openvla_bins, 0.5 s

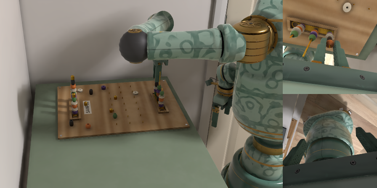R 332 99 1578, -3 86 50, 59 -39 71, 110. L 58 -63 1407, -4 86 50, -19 -50 84, 17. Base. Camera 1583, 3 -86 -50

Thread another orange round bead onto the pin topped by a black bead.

128 128 128 128 128 128 255 128 129 128 128 128 128 70 128 128 128
